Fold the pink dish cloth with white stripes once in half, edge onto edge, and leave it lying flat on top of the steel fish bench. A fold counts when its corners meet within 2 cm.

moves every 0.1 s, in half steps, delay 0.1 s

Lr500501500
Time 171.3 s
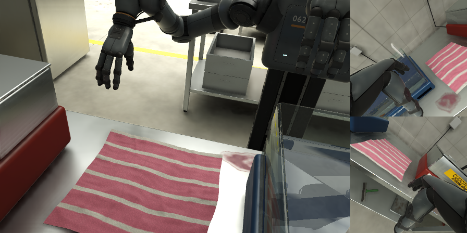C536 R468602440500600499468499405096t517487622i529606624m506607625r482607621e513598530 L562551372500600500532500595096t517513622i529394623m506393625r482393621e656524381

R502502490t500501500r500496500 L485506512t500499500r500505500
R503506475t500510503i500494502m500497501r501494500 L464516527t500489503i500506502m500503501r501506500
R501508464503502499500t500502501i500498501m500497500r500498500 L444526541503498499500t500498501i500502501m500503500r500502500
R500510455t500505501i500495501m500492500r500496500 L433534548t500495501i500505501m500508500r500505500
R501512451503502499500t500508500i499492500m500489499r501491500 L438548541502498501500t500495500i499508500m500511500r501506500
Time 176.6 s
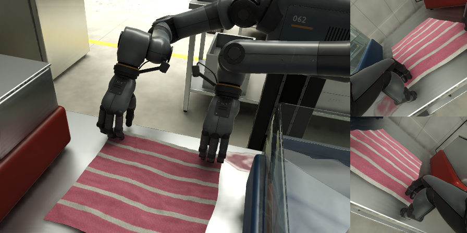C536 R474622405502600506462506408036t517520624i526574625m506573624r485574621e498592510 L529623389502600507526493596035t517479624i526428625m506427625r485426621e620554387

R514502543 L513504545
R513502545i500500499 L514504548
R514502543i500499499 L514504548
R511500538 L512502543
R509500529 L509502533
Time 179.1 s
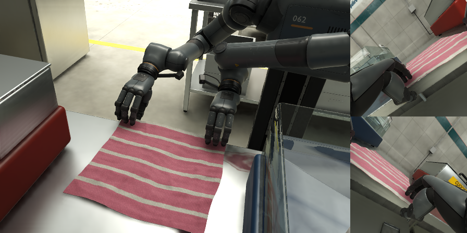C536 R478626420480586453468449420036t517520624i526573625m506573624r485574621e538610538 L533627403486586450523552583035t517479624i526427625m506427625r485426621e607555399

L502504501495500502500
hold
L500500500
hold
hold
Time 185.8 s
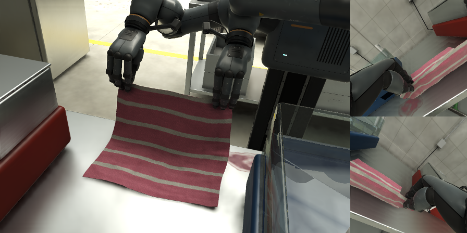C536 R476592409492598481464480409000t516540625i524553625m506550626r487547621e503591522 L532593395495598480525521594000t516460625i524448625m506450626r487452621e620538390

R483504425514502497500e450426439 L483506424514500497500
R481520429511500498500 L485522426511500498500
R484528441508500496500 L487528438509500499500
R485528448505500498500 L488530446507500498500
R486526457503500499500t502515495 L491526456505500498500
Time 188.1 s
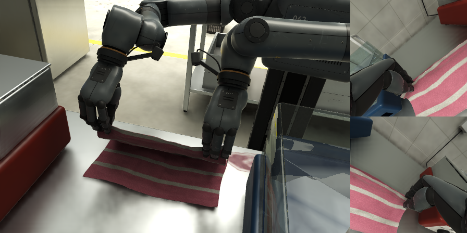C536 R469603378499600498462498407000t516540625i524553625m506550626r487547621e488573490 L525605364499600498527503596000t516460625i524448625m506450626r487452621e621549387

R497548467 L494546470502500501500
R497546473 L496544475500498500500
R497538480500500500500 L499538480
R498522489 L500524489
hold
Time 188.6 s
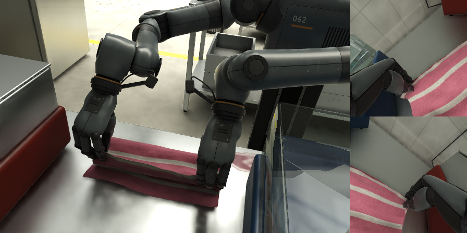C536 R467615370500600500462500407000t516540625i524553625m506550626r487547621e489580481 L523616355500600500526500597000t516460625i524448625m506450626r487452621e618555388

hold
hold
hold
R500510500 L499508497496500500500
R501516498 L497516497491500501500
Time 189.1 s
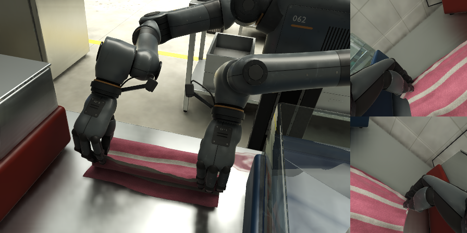C536 R467616369500600500462500407000t516540625i524553625m506550626r487547621e489581481 L523617355500600499526501597000t516460625i524448625m506450626r487452621e618556388

R501516498 L499516497490500503500
R501510498 L499512497493500502500
R502506501
L500502500
L500500500499500502500
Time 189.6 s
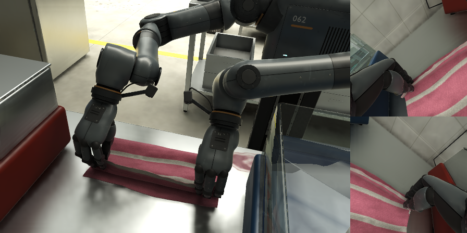C536 R467619369500600500462500407000t516540625i524553625m506550626r487547621e490582481 L522621354499600493526507596000t516460625i524448625m506450626r487452621e617557389

hold
hold
R501498498m500494497 Lm500506497
R500498496t501512496i499492497m500496497r500501500 L501498498t502487496i499507498m500504497
Rt501502498i500500499m500503498r499507500 L500498496t501497498i500497500m500497498r499494500
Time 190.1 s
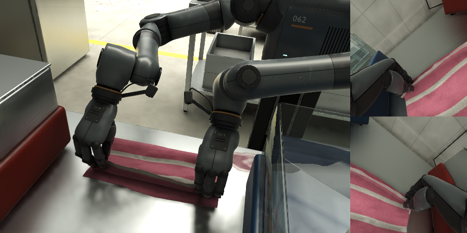C536 R467619369500600500462500407000t516540625i524553625m506550626r487547621e490582481 L522621354498600493526507596000t516460625i524449625m506450626r487452621e618557389

R499498497t500502499i500499499m500502499r500505500 L500498496i500501499m500499498r500497500
R499498497t500495499i500505499m500507499r499509500 L499498497t501504499i500495499m500494499r499492500
R500498496t501498499i500502499m500504499r500503500 L499498497t501501500i500499499m500498500r500497500
Rt501492499i501508499m500508500r499507500 L499498497t501507499i501493498m500492499r499493500
R499498497t500497500i500503500m500503500r500503500 L499498497t500503500i500497500m500497500r500497500
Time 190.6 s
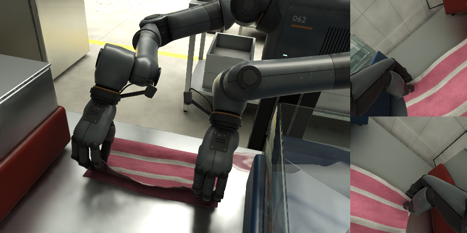C536 R467619368500600500462500407002t517537623i524556624m506557624r487556621e490583480 L522620353498600493526507596001t517462624i524444624m506445625r487445621e617557389

R499498497t500493501i501507501m500507501r499508500 L501498496t500507500i501493500m500493500r499492500
R500494496t500496500i500503500m500504500r500505500 L501494496t499504500i500497501m500497500r500495500
R501470496t500491500i501508500m500508500r499509500 L501470498t500508500i501492500m500492500r499491500
R502442501t500498500i500502500m500501500r500502500 L500442500t500503500i500498500m500498500r500498500e506480496
R502426518t500494500i501506500m500505500r500505500 L505426515t500506500i501494500m500494500r499494500
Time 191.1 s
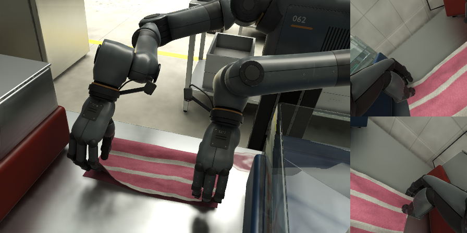C536 R467615367500600500462500407021t517528623i525566624m506566624r486566621e490582478 L522616352498600493526508596019t517471623i525435624m506435624r486435621e617556389

R505426538t500498500i500503500m500502500r500502500 L512430536t500503500i500498500m500498500r500498500
R511446564497500501500t500492500i501508500m500508500r499508500 L521446559t500508500i501493500m500492500r499493500
R513466581t500498500i500502500m500502500r500502500 L525464577t500502500i500498500m500498500r500498500
R514476588497500501500t500493500i501506500m500506500r499506500 L528474585t500507500i501493500m500493500r499494500
R517478587497498501500t500498500i500502500m500502500r500502500 L529478588t500502500i500498500m500498500r500498500
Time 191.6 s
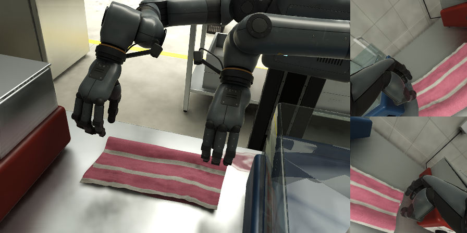C536 R469600382499600498462498408033t517522623i526572625m506571625r485572621e488573491 L526601366498600493526508596031t517477623i526430624m506429624r485429621e623547386

R519478586498498499500t500493500i501507500m500507500r499507500 L528478585t500507500i501493500m500493500r499493500
R517478587498500499500t500498500i500501500m500502500r500502500 L529478583t500502500i500498500m500498500r500498500
R513480586t500493500i501506500m500507500r499506500 L528478581t500507500i501493500m500494500r499493500e504486501
R510480583500500500500t500498500i500502500m500502500r500502500 L525480575t500502500i500498500m500498500r500498500
R509482574500500500500t500493500i501507500m500507500r499507500 L522484568t500507500i501494500m500493500r499493500
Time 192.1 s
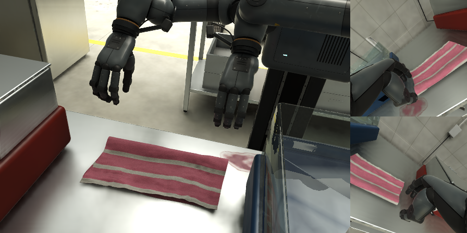C536 R473594406498600495462494408047t517515623i526579625m506579625r485579621e494575514 L534595388498600493526508596046t517484623i526422625m506422625r485421621e626541385

R508486565500500500500t500498500i500502500m500501500r500502500 L520486561t500502500i500499500m500498500r500498500
R507488556500500500500t500495500i500504500m500505500r500504500 L517486551t500506500i500495500m500495500r500495500
R505490544500500500500m500503500 L513488539
R504494525500500500500 L507494522
Ri500501500r500501500
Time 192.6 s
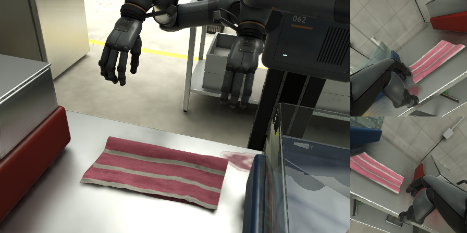C536 R475590421497600493463493408058t517509624i527584625m506585625r484584621e502585524 L539591402498600493526507596058t517491624i527416625m506416625r484416621e625537387

hold
hold
hold
hold
R502520477503498499500
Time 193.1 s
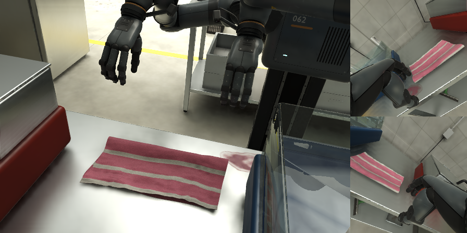C536 R475590421497600494463493408059t517509624i527584625m506585625r484585621e502586524 L539592402498600493526507596059t517491624i527416625m506415624r484415621e625537387

R503542452505498498500
R502556437510498497500
R504560431510496497500
R506560432510496497500
R506556436508496496500
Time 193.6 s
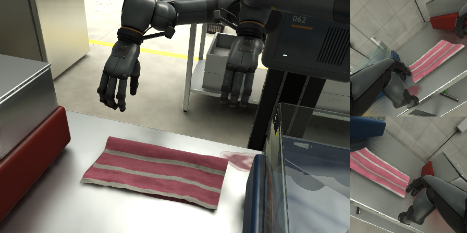C536 R476603407500600501465501406059t517509624i527584625m506585625r484585621e496579517 L539592402498600493526507596059t517491624i527416625m506415624r484415621e625537387

R503552446505498498500
R501548458504498500500
R502546473503498499500
R502542488
R503534497e501506498
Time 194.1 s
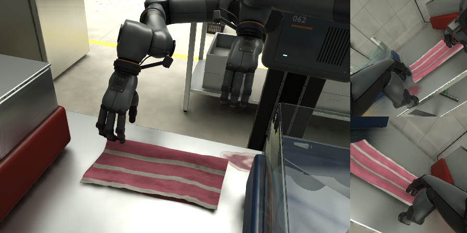C536 R477616395502600507467507406059t517509624i527584625m506585625r484585621e491574505 L539592402498600493526507596059t517491624i527416625m506415624r484415621e625537387

R502524501
R501514503
R502504505
R503500510
R502500511
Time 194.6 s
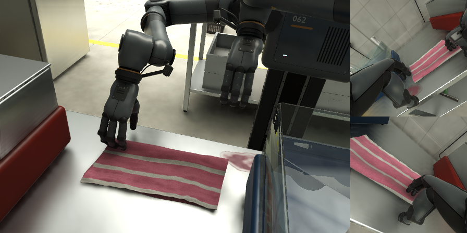C536 R477621396502600506467507406059t517509624i527584625m506585625r484585621e491576506 L539592402498600493526507596059t517491624i527416625m506415624r484415621e625537387

R505498510
R505498510
R503500510
R502500507
hold
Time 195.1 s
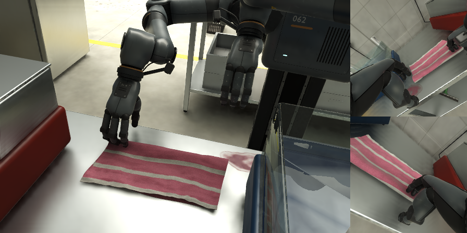C536 R478621399502600506467506406059t517509624i527584625m506585625r484585621e492576509 L539592402498600493526507596059t517491624i527416625m506415624r484415621e625537387

hold
hold
R499470491t500506500i500495500m500495500r500495500
R493444478500498500500m500492500
R483456453500494500500i500495500m500495500r500495500
R475484429500490500500t500504500i500495500m500495500r500495500
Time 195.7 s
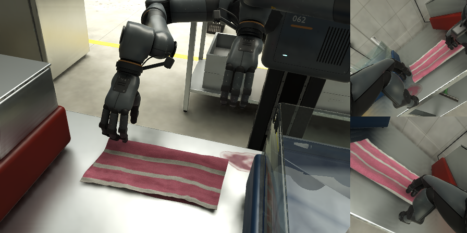C536 R477615397502600506468507405051t517513624i527581625m506581625r484581621e491574507 L539592402498600493526507596059t517491624i527416625m506415624r484415621e625537387

R469498416497490501500t500504500i500495500m500495500r500495500
R470506414497490501500i500495500m500495500r500495500
R472508415497490501500t500504500i500495500m500495500r500495500
R475506418497490501500t500504500i500495500m500495500r500495500
R476512425497490501500t500504500i500495500m500496500r500495500
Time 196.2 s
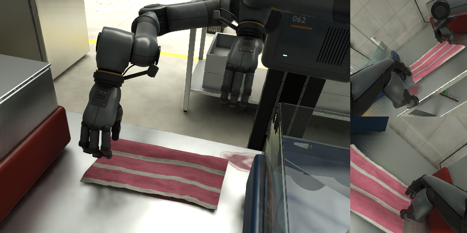C536 R470614375502600506477506403039t517518624i526574625m506573625r485574621e488577484 L539592402498600493526507596059t517491624i527416625m506415624r484415621e625537387

R479522435497494501500t500504500
R484530451497496501500t500500499i500499500
R489530466t500504499i500498499m500498499
R495520483t500502500i500500501m500499500
R500508496t500501500i500499500
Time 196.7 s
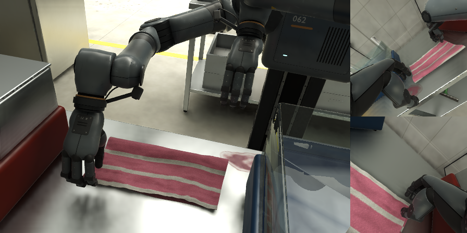C536 R465619359501600505483505402030t517522623i525569624m506569624r485569621e491582467 L539592402498600493526507596059t517491624i527416625m506415624r484415621e625537387

Rt500504500i500497500m500499500
R500500500t500501501i500501500m500501500
Ri500502500m500501500
R500502496i500502500
R500506496
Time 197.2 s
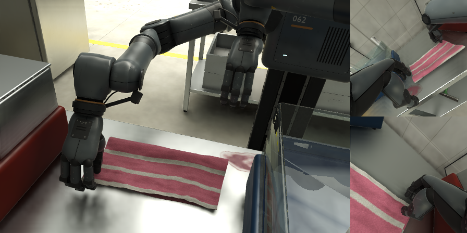C536 R465620358501600504483504402027t517525624i525569625m506569625r485569621e492582466 L539592402498600493526507596059t517491624i527416625m506415624r484415621e625537387

R500506496
R498504499
R500504500
hold
R500504500
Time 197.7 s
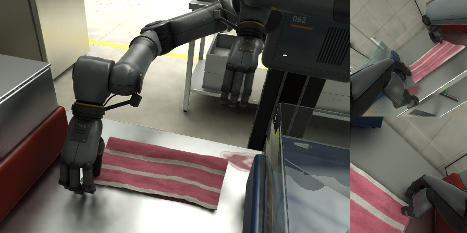C536 R464622358501600504483504402027t517525624i526569625m506569625r485569621e492583465 L539592402498600493526507596059t517491624i527416625m506415624r484415621e625537387

R500504500
R502506501
hold
R500500500
hold
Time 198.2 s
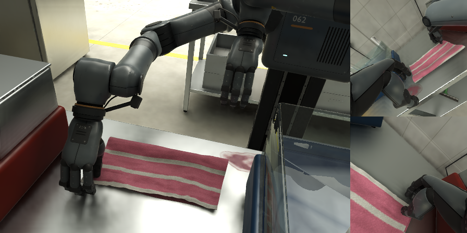C536 R465623358501600504483504402027t517525624i526569625m506569625r485569621e492583465 L539592402498600493526507596059t517491624i527416625m506415624r484415621e625537387

R500500500
hold
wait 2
R501500503t500502499i500498500m500498500r500498500
R502500505t500506499m500499500r501494500
R502500507t501510498i500496499m500498499
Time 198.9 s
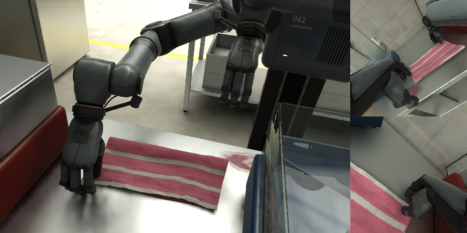C536 R465622358501600504483504402025t517526624i525568625m506568625r486568621e492583465 L539592402498600493526507596059t517491624i527416625m506415624r484415621e625537387

R500500506t501509498i500496499
R500500504t501510497i500495498m500497499
R500500504t500504499i500498500m500498500r500499500
R502498505t500504499i500498500m500498500
R502498505t499495503i500500502m500498501r500496500
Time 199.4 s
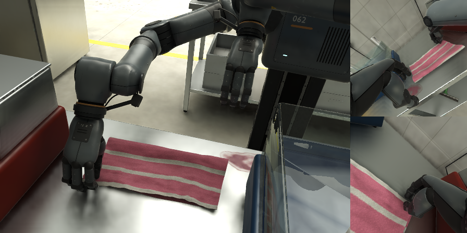C536 R465623359501600504483504402009t518538621i525563623m506565624r486563621e492583467 L539592402498600493526507596059t517491624i527416625m506415624r484415621e625537387

R502500505t499496503i500499501m500497501r500495500
R502500505t499498502i500497501m500496501
R500500504t500503500i500495500m500495500r500495500
R500500504t500505500i499495500m500495500r500495500
R500500504i499494500m500495500r500495500
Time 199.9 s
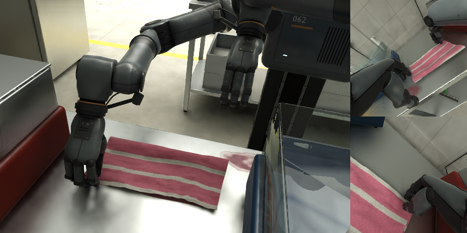C536 R465623361501600504483504402006t517536623i525559625m506560625r487556621e491583469 L539592402498600493526507596059t517491624i527416625m506415624r484415621e625537387

Rt500504500i499494500m500495500r500495500
Rt500504500i499494500m500494500r500495500
Rt500505500i499493499m500494500r500495500
Rt500505500m500494500
Rt500506499i500497499m500496499
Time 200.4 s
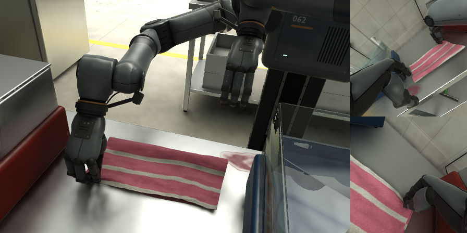C536 R465622361501600504483504402000t516540624i524551625m506552625r487549621e491583469 L539592402498600493526507596059t517491624i527416625m506415624r484415621e625537387

Rt501508497i500494498m500497498
R500502500t502514495i499491497m500495497
R500500500t502517494i499490496m500494497
R500490504
R504478508
R504474508
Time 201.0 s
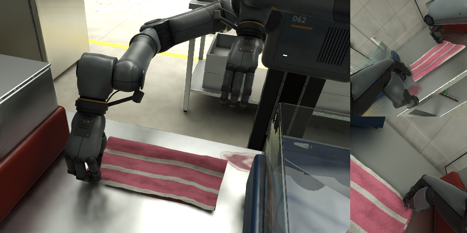C536 R465621362501600504483505402000t515542624i524550625m506550625r487548621e491583470 L539592402498600493526507596059t517491624i527416625m506415624r484415621e625537387

R504476508
R502486505
hold
hold
Rt502500500i500498500m500501500r500502500
Ri500501500r500504500
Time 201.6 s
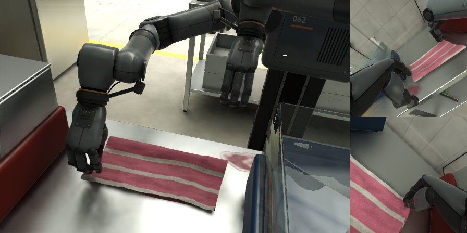C536 R466617363501600504483504402000t515542624i524550625m506550625r487548621e490581471 L539592402498600493526507596059t517491624i527416625m506415624r484415621e625537387

Rt501500500i500501500m500501500
Rt500501499
Rt500502499i500499499
Rt501503499i500498499m500499499
Rt501504499i500497499
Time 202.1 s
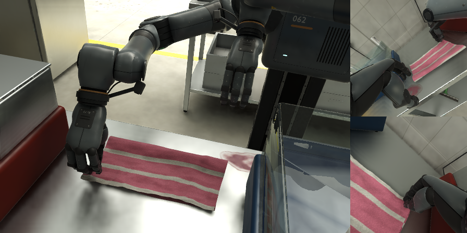C536 R466617363501600504483504402000t516541624i524552625m506551625r487551621e490581471 L539592402498600493526507596059t517491624i527416625m506415624r484415621e625537387

Rt501504499
Rt501504499
hold
hold
Rt501503499i500498499
hold
hold
hold
hold
hold
hold
hold
hold
hold
hold
hold
hold
Rt500503499
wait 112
R501502498493500502500
R502502494489502502500t500497499i500503500m500504500r500505500
R500502494t500487500i501513501m500513501r499512500
R501502492497500501500t500481500i501514500m500516500r499516500
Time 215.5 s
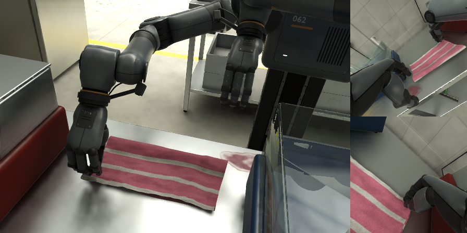C536 R466618362500600500482500402000t516541623i524553625m506552624r487552621e490582473 L539592402498600493526507596059t517491624i527416625m506415624r484415621e625537387

R503504491i501515500m500514500r499511500
R503504492r499509500
R500502496t501497500m500504500
R499502497i500501500r500503500
R501504498
